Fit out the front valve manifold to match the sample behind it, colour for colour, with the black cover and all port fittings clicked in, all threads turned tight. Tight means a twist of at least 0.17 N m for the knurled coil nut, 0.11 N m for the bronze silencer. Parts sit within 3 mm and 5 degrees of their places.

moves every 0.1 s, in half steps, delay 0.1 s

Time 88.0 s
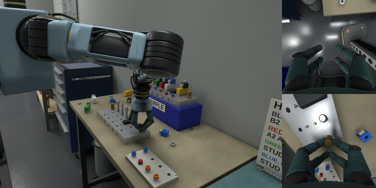C517 R502596435500600500600500499014t518484630i519514631m481506627r481494627e512515364 L362566531500600500546500411032t519524631i519476631m481476631r481524631e301512485

R479498508502642500500t500507498i500488495m500496498r500504498
R485498508502606500500t500502500i500496499m500499500r500501500
R492498505500556500500t500499500i500501500m500501500r500499500
R502498496500480502500t500497500i500503500m500503500r500497500
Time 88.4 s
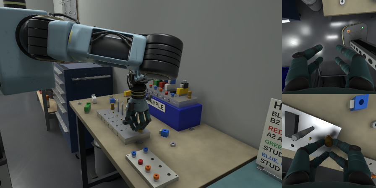C517 R499596436501600500573500432015t518484631i519515631m481507628r481493628e512516365 L362566531500600500546500411032t519524631i519476631m481476631r481524631e301512485

R511500489500414500500
R517500488500370500500
R521500490500352500500t500501500i500501500m500504501r500496501
R524500496500348500500t500501500i500501500m500507502r500493502e502484500
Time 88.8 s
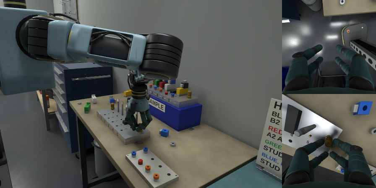C517 R500596435500600500592500462020t518481631i519518631m481509628r481491628e512515364 L362566531500600500546500411032t519524631i519476631m481476631r481524631e301512485

R524498502500346500500t501500501i500501500m500507503r500493503
R523498508500346500500m500506502r500494502
R519498510500354500500t501504500i500495500m500499502r500501502
R511500509500390500500t500506500r500503501
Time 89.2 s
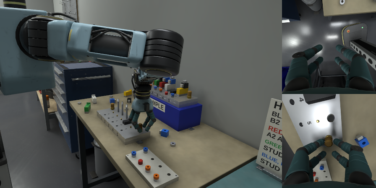C517 R504596436500600500588500548021t519481631i519518631m481516630r481484630e513513365 L362566531500600500546500411032t519524631i519476631m481476631r481524631e301512485

R507500505500442500500t500503500i500497500m500499501r500501501
R498500496500520500500t500503498i500495498m500497498r500503498
R491500489500586500500t500507497i500489496m500491496r500509496
R483500486500630500500t500510495i500485493m500487494r500513494e499500486
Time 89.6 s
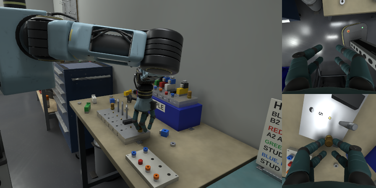C517 R505596437500600500565500576015t519484631i519515631m481513630r481487630e513513365 L362566531500600500546500411032t519524631i519476631m481476631r481524631e301512485

R479498488500648500500i500486494
R475498492500652500500t500511496i500485494m500493497r500507497
R474498499500654500500
R476498502500654500500
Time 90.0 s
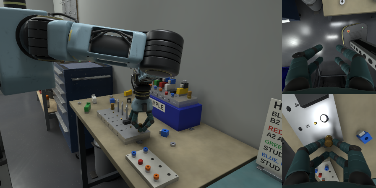C517 R502596435500600500600500502013t519485630i519514631m481506627r481494627e512514364 L362566531500600500546500411032t519524631i519476631m481476631r481524631e301512485

R477498508500648500500t500508497i500489495m500496498r500504498
R485498508500610500500t500503499i500496498m500499499r500501499
R492498505500558500500t500499500i500501500m500501500r500499500
R502498496502480500500t500496500i500503500m500503500r500497500e500494498
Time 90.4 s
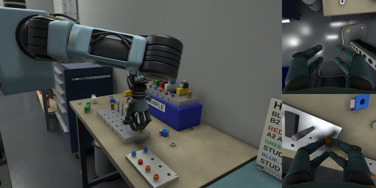C517 R499596436500600500573500432015t519485631i519516631m481507628r481493628e512516365 L362566531500600500546500411032t519524631i519476631m481476631r481524631e301512485

R511498489502414500500t500497500i500502500
R519500488502370500500
R523500490500352500500t500501500m500504501r500496501
R524500496500348498500t500500501i500501500m500506502r500494502e502486500
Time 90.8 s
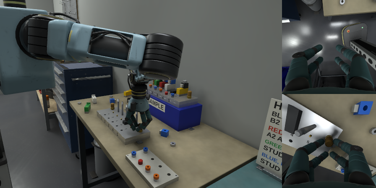C517 R501596435500600500596500472020t519482631i519518631m481509628r481491628e512515364 L362566531500600500546500411032t519524631i519476631m481476631r481524631e301512485

R522500502500346498500m500507502r500493502e503486508
R521498508500346500500t500499500m500506502r500494502e503488514
R519498510500354500500t500506500i500495500m500499502r500501502e503488514
R513498509500390500500i500495500m500498501r500502501
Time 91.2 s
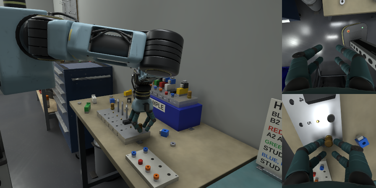C517 R505596436500600500582500557021t519482631i519519631m481516630r481484630e513513365 L362566531500600500546500411032t519524631i519476631m481476631r481524631e301512485

R506500503500442500500t500502500i500495500m500497501r500503501
R498500496500520500500t500503498i500497498m500498499r500502499
R489500489500586500500t500507497i500491496m500493497r500507497
R483500486500630500500t500511495i500486494m500488494r500512494
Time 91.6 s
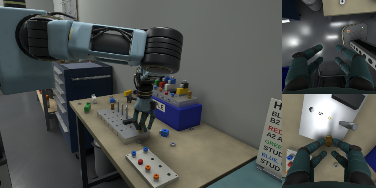C517 R505596437500600500565500576015t519484631i519516631m481513630r481487630e513513366 L362566531500600500546500411032t519524631i519476631m481476631r481524631e301512485

R479498488500648500500m500489495r500511495
R475498492500652500500t500511496i500485494m500492497r500508497
R476498498500654500500m500494498r500506498e500506498
R476498504500654500500e501506506
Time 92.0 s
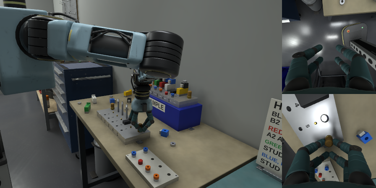C517 R502596435500600500599500513013t519485631i519515630m481506627r481494627e512514364 L362566531500600500546500411032t519524631i519476631m481476631r481524631e301512485

R479498508500648500500t500508497i500489496m500496498r500504498e501506510
R485498508500610500500t500503499i500496499m500499499r500501499
Rt500499500i500501500m500501500r500499500
R502498496502482500500t500497500i500503500m500503500r500497500
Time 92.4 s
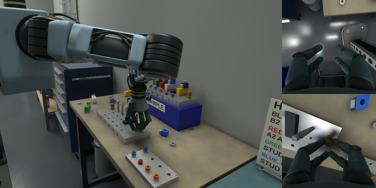C517 R499596436500600500573500432015t518485631i519516631m481507628r481493628e512516366 L362566531500600500546500411032t519524631i519476631m481476631r481524631e301512485

R511500491502416500500t500497500m500503500r500497500
R517500488500372500500
R521500490500356500500m500505501r500495501
R524500496500352500500m500506502r500493502
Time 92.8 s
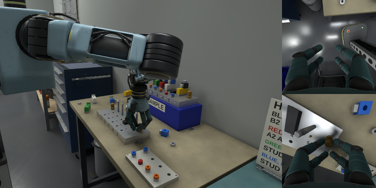C517 R500596435500600500596500471020t518482631i519518631m481510628r481490628e512515364 L362566531500600500546500411032t519524631i519476631m481476631r481524631e301512485

R522498500500352500500m500507502r500493502e502486504
R521498506500350500500m500506502r500494502e503486512
R519498510500350500500i500501500e504486518
R515498515500350500500
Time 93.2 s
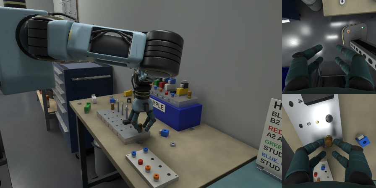C517 R504596435500600500590500545021t518481631i519518631m481516630r481484630e513513365 L362566531500600500546500411032t519524631i519476631m481476631r481524631e301512485

R512500517500360500500
R507500511502400500500
R503500506502446500500
hold
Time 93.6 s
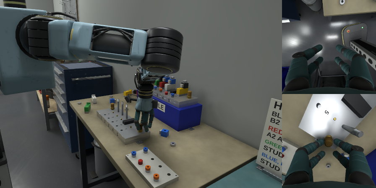C517 R506596438500600500531500595021t518481631i519519631m481518631r481482631e513512368 L362566531500600500546500411032t519524631i519476631m481476631r481524631e301512485

R500498498
hold
hold
R500500498500494500500t500505500i500496500m500496500r500504500
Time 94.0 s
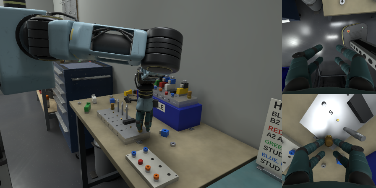C517 R506596439500600500522500598021t518481631i519519631m481518631r481482631e513512368 L362566531500600500546500411032t519524631i519476631m481476631r481524631e301512485

R500500498500498500500
R497500492500538500500t500505500i500496500
R494500484500588500500t500501500i500499500m500499500r500501500
R488500481500626500500t500505498i500494498m500495498r500505498
